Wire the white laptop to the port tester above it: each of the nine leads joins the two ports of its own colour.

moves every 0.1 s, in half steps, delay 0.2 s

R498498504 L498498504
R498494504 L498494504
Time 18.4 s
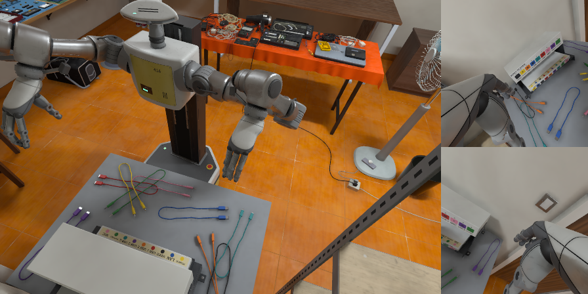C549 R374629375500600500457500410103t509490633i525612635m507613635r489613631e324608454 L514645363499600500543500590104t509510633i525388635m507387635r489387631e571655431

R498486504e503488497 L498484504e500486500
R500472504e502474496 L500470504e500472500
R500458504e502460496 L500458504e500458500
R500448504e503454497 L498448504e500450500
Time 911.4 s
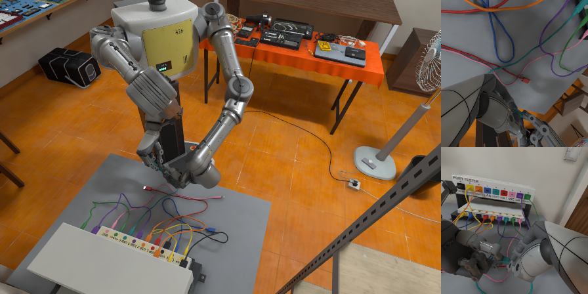C549 R442702397530590468440491420000t517542633i518558635m507548570r489545561e455598384 L447703394418500557506401509000t518459621i519440623m507452568r489453560e520643446

Rt503526489 Lt500501500i500499500
Rt503526489
Rt503526489 Lt500501500i500499500
Rt502521492i504479491 Li500499500
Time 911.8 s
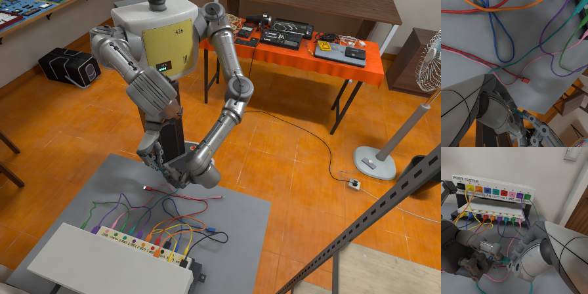C549 R442702396530590468440491420000t517542633i518558635m507549568r489547560e455598384 L447703394418500557506401509000t518460621i519439623m507451568r489453560e520643446

Rt501513496i502487495 Lt500504500i500497500
Rt501511497i502488496 Lt499508501i499491500m500501505r500502504
Rt501512496 Lt498511501i498489500m500501506r500503507
Rt501513496 Lt499508500m500500506r500503507
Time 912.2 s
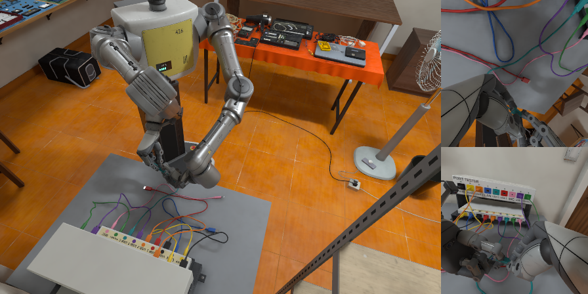C549 R442702396530590468440491420000t517541634i518558635m507549567r489547560e455598384 L446703394418500557506401509003t518463621i519436623m507452568r489453561e520643446

Rt501513495i502487495 Lt499504500i499497500m500500506r500501506
Rt501513495 Lm500500506
Rt501513495 Lr500500502
Rt501513496 Lm500500502r500500501
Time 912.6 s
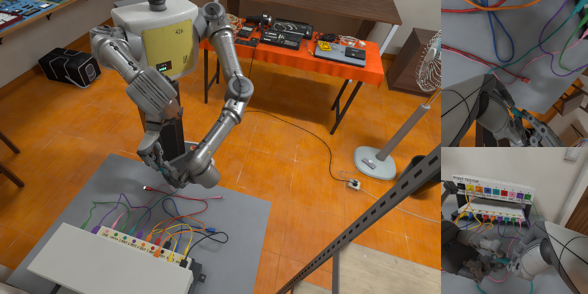C549 R442702396530590468440491420000t517541634i518558635m507549567r489547560e455598384 L446703394418500557506401509016t516472622i517426624m507453577r489457569e520643446

Rt501513496 L504498502r500500501
Rt501513496 L507498499
Rt501513496 L516496494m500500501
Rt501513495 L527496484
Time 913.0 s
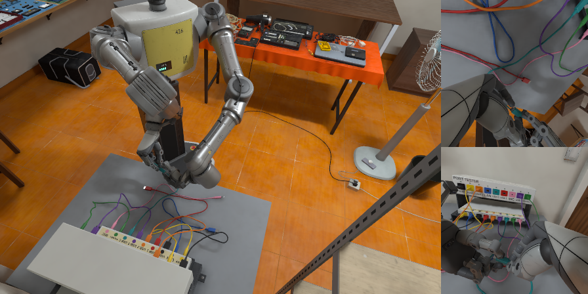C549 R442702396530590468440491420000t517541634i518558635m507549567r489547560e455598384 L447703394418500557506401509016t516472622i517426623m507453580r489456571e520643446

Rt501513495 L537498477e465508495
Rt501513495 L536498479
Rt501513496 L534494483498502499500
Rt501513496 L535478490490506498500
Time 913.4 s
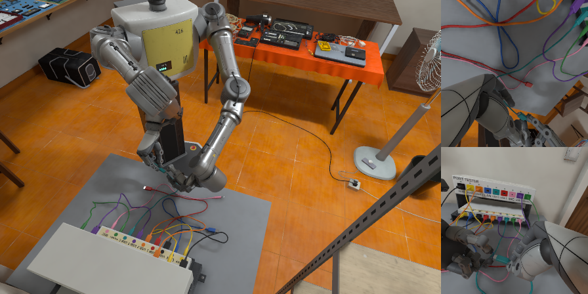C549 R442702396530590468440491420000t517541634i518558635m507549567r489547560e455598384 L453703389418500557506401509016t516472622i517426624m507453580r489456571e517644445

Rt501513496 L545460494479512493500
Rt501513496 L563432496466522489500
R502494501500504500500t501513495 L578406498456530486500e592422511
R501486494503514497500t501513495 L581388506448534485500e607404521
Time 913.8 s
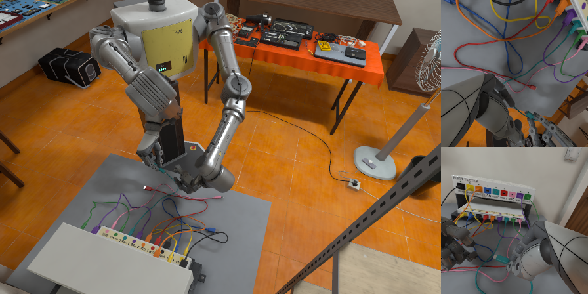C549 R442702396530590468440491420000t517541634i518558635m507549567r489547560e455598384 L461698386422509561503402518016t516472622i517426624m507453580r489456571e517641444

R498476486504526495500t501513495 L574378521446534484500
R495466478505536494500t501513496 L561372535446534484500
R499460469506544492500t501513496e404438460 L552368546447536482500
R499460458507550490500t501514496e383444457 L540368556448536483500
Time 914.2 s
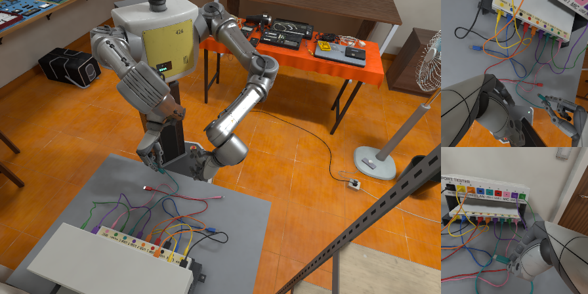C549 R442699394527590466431494428000t517541634i518558635m507549567r489547560e451593382 L478677388440542568501415553016t516472622i517426624m507453580r489456571e540622449

R499462445507552490500t502517494i503484493e378456464 L532368561448538483500
R500468423503552493500t502519493i504481492e376474468 L528370563447546482500
R503474402502552495500t502522491i504478490 L526372567448552478500
R503482387501550498500t503525489i505475488 L524374568450560475500
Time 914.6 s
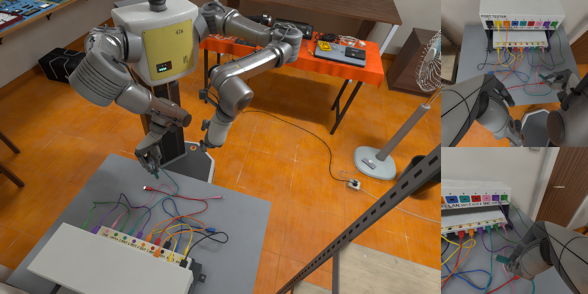C549 R441691383520590462410502457000t517541634i518558635m507549567r489547560e430582375 L487651399465574558509441580016t516472622i517426624m507453580r489456571e558601462

R506486382498548499500t503527488i505473487 L524372568449566472500
R507488380498548499500t503527487i505473486 L527372570447568471500e531432571
R508488383498546499500t503527488 L528376572449568472500e530442578
R508486383498546499500t503527487i505473486 L528376574450568470500e532452585
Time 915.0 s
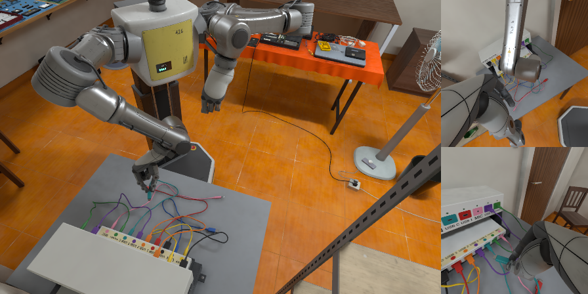C549 R442688359506590457400503492000t517542634i518557635m507549567r489547560e412580371 L494626411501595531538471588016t516472622i517426623m507453580r489456571e567585476

R506488386498544499500t503527488 L528382572450566470500e533468587
R502490391498538499500t503527488 L530386569452564471500e532478589
R497494406497526501500t503527488 L527402561459556475500e529492581
R490496430496514500500t503528488 L521428545471542482500e520500562
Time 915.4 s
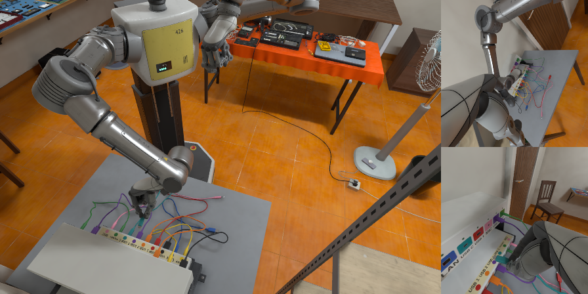C549 R442685335492591458403503525000t517542634i518557635m507549567r489547560e411585369 L501601424527595486572490569016t516472622i517426624m507453580r489456571e574573494

R489498457t503528488 L513454528483526490500
R491498481t503527488i505474487 L505478513493514497500
Rt503524490i505476489
Rt502516494i503484494
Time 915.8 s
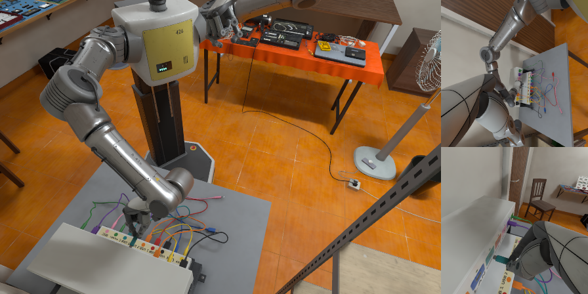C549 R440685321488590458406503535000t517542634i518557635m507549567r489547560e413590368 L505587431531586459586493550016t516472622i517426624m507453580r489456571e579572509

Rt501513496i502487495
Rt501513496
Rt501513496
Rt501514495
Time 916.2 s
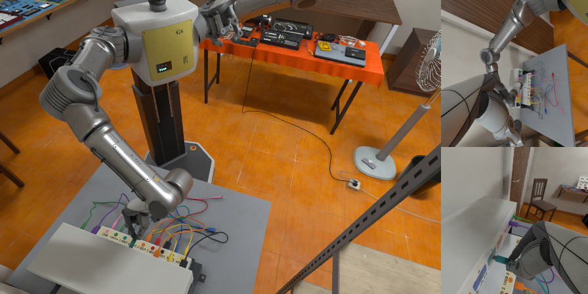C549 R440685321488590458406504534000t517541634i518558636m507549567r489547560e412590368 L505587431530586459587493549016t516472622i517426624m507453580r489456571e579572509

Rt501514495
Rt501514495
Rt501514495
Rt501514495
R500498500t501514495
R498498499t501514495
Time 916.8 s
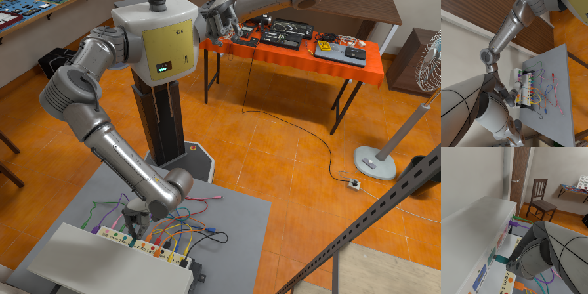C549 R440685321488590458406504534000t517541634i518558636m507549567r489547560e412590368 L505587431530586460587493549016t516472622i517426624m507453580r489456571e579572509

R498498499t501514495
R498498499t501514495
R498498499t501514495
R496498498t501514495
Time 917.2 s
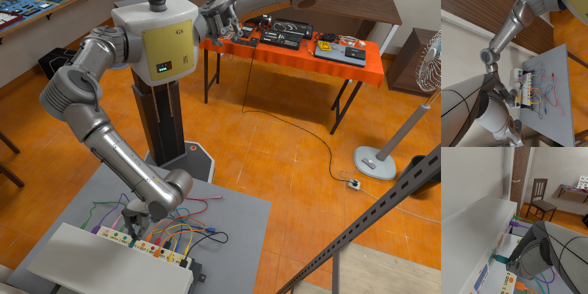C549 R440685320488590458406504534000t517541634i518558636m507549567r489547560e413591368 L505587431530586460587493549016t516472622i517426624m507453580r489456571e579572509

R496498498t501514495
R496498498t501514495
Rt502516494i503484494
Rt502519493i504481492
R498498499t502521492i504478491
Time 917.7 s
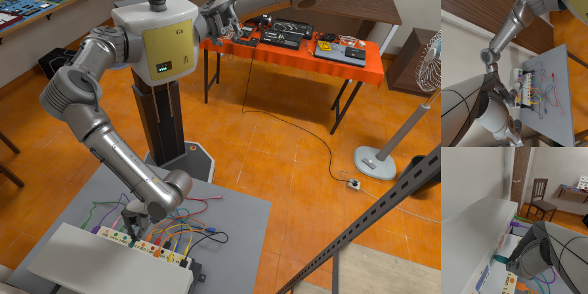C549 R440685320488590458406504534000t517541634i518558636m507549567r489547560e412591368 L505587431530586460587493549016t516472622i517426624m507453580r489456571e579572509

Rt503524490i505476489
Rt504532485i507469483
R496498498t505538480i508463478
Rt505539480
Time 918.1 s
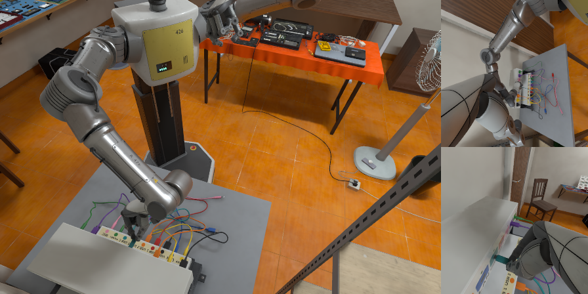C549 R440685320488590458406504534000t517542634i518557636m507549567r489547560e412591368 L505587431530586460587493549016t516472622i517426624m507453580r489456571e579572509

R495498496t505538480i508463478
R494500493t505537480i508464478
R495500496t504534481
R496498498t504535481i507466479
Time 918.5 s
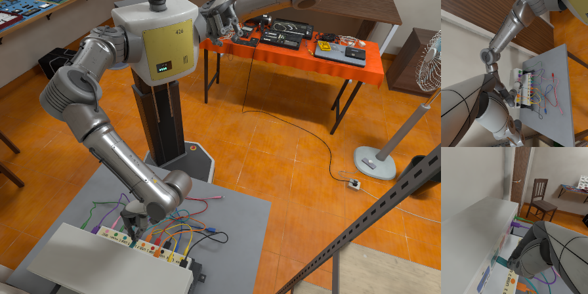C549 R439685319488590458406504534000t518546633i518554635m507549567r489547560e412591368 L505587431530586460587493549016t516472622i517426624m507453580r489456571e579572509

Rt504535481
Rt505536481
Rt504536480i507465478
Rt507534481i507466479
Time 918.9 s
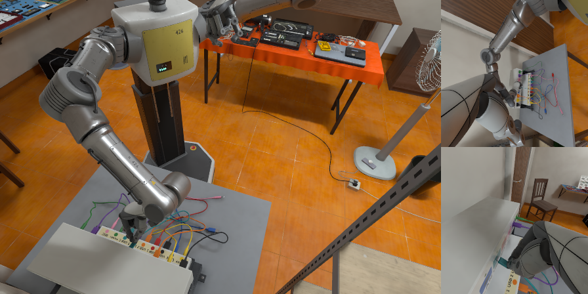C549 R439685318488590458406504534000t518545634i518554635m507549567r489547560e412591368 L505587431530586460587493549016t516472622i517426624m507453580r489456571e579572509

Rt505526487i505473486m500501498r499501498
Rt504517491i504482491m500501497
Rt502509496i502490496r500501498
Rt500500499i501500500m500501498r500501498
R499496502t500500499i501501500m500499502r500499501
Rt500500499m500498505r500498504
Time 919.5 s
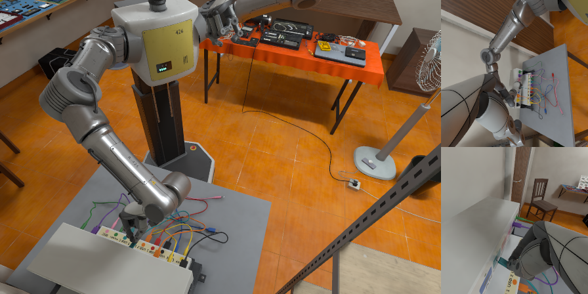C549 R439685318488590458406504534000t518544633i518554635m507550565r489548559e412591368 L505587431530586460587493549016t516472622i517426624m507453580r489456571e579572509

Rm500498506r500498505
Rt502507498i501493498m500499506r500499505
Rt499493501i499504502m500499511r500498510
Rt499496501i499503501
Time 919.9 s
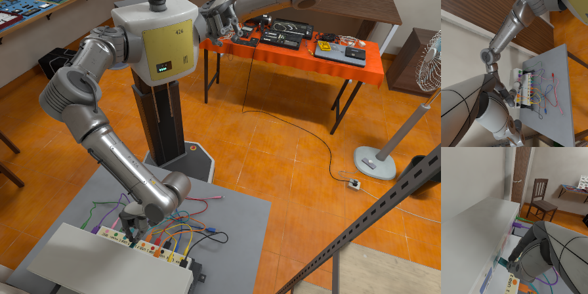C549 R439685318488590458406504534000t517542633i519556635m507548569r489546562e412591368 L505587431530586460587493549016t516472622i517426623m507453580r489456571e579572509

Rt499492501i499511501
Rt499492501i498512500
Rt499492500i498512500
Ri498506499
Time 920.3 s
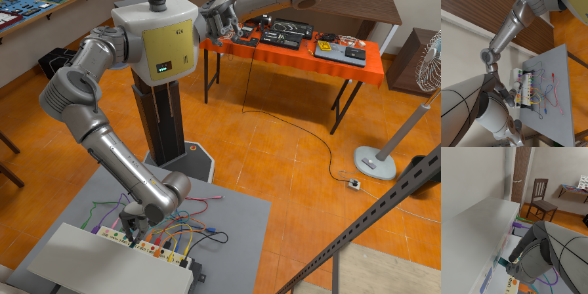C549 R439685318488590458406504534000t516538634i518560636m507547580r489543571e412591368 L505587431530586460587493549016t516472622i517426624m507453580r489456571e579572509

Rt500498500
hold
Rt500501500
Rt500501500
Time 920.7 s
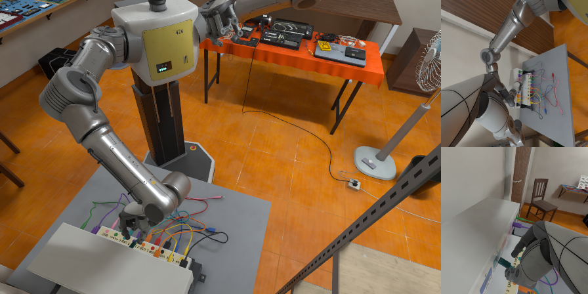C549 R439685318488590458406504534013t515530634i516571635m507547580r489544572e412591368 L505587431530586460587493549016t516472622i517426624m507453580r489456571e579572509

R500500504495502502500
R501504503487504505500
R503506503480506506500
R503508503477508507500t500501500
R503508503474508508500
R503508503476506509500e526526501
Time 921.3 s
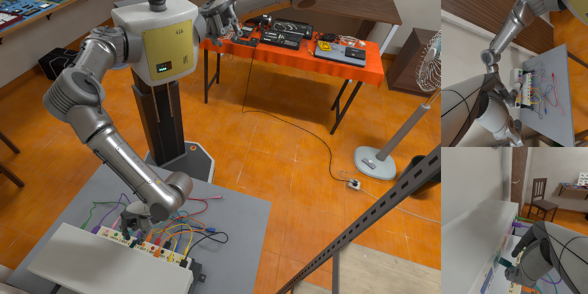C549 R439686318485586451407504536012t515531634i516571635m507547580r489544572e415592368 L505587431530586460587493549016t516472622i517426624m507453580r489456571e579572509

R503508503476506509500e522534499
R503508503476508509500
R501508503480506506500
hold
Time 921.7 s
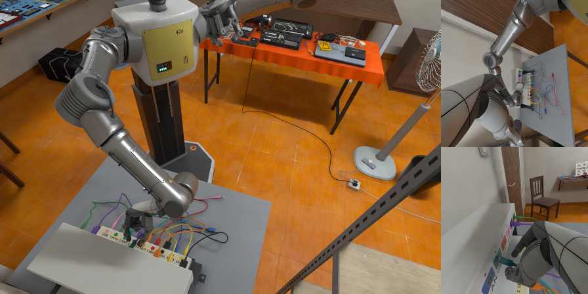C549 R439687318477575438408505540011t515531634i516571635m507547580r489544572e419596369 L505587431530586460587493549016t516472622i517426624m507453580r489456571e579572509

hold
R499496502
hold
R500498500504502506500t500502500i500498500
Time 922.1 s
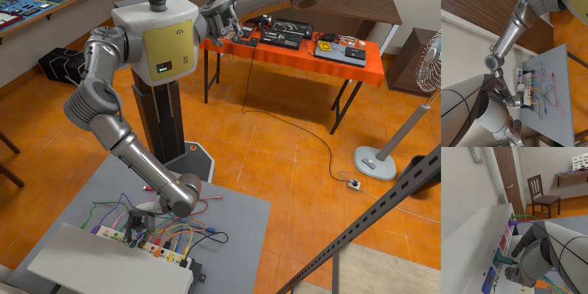C549 R440688317473569432409506542011t515532634i516571635m507547580r489544572e422598369 L506587431530586460587493549016t516472622i517426624m507453580r489456571e579572509

R503498499509508519500t500503500i500497500
R504500500509510524500i500497500
Rt500503500i500496500
hold
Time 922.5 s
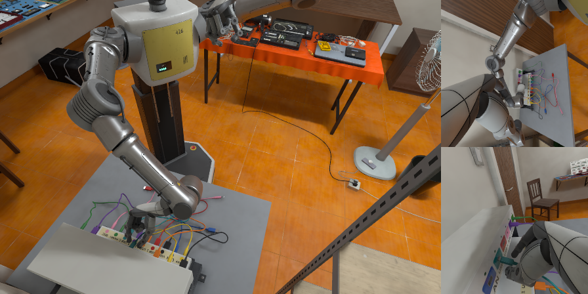C549 R440688317468569435410500544009t516533634i516569636m507547580r489544572e425600369 L505587431530586460587493549016t516472622i517426624m507453580r489456571e579572509

R497496503t500503500i500496500
Ri500496500
Rt501503500i501496500
Ri501495500
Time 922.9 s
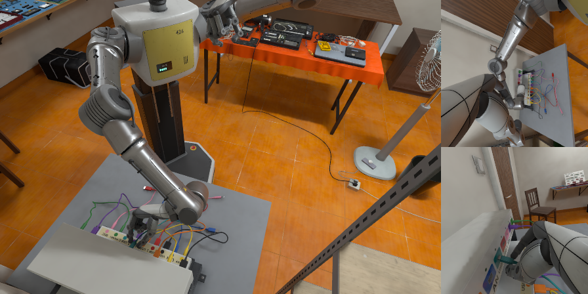C549 R440688317462568437412493546003t516536634i517565636m507547580r489544572e428603370 L506587431530586460587493549016t516472622i517426624m507453580r489456571e579572509

Ri501496499r500500499
Rt502510497i502488496m500500498r500500497
Rt503518494i503481492m500500496
Rt504520492i503480491r500500497
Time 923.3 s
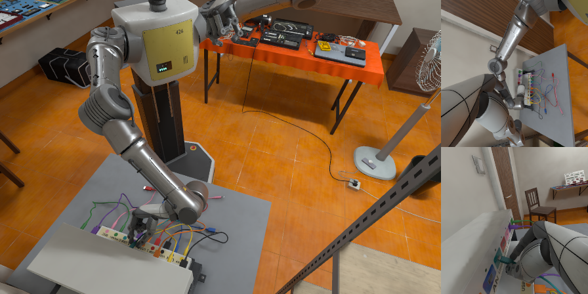C549 R440688317462568437412493546001t516537634i517563636m507547580r489544572e428603370 L506587431530586460587493549016t516472622i517426624m507453580r489456571e579572509

Rt502521492i504479491m500500497r500500497
Rt502521492m500500497r500500497
R497498501t502520492m500500497r500500497
Rt502519493i495478490m500500497r500501497
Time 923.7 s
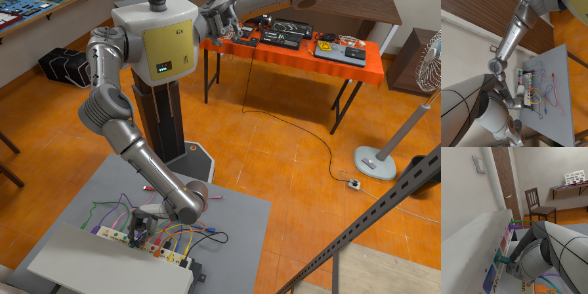C549 R440688317462568437412493546000t517539634i519561635m507547576r489544567e428603370 L505587431530586460587493549016t516472622i517426624m507453580r489456571e579572509

Rt503519493m500500497r500501497
R501498498
Ri500479491m500500497r500501497
hold
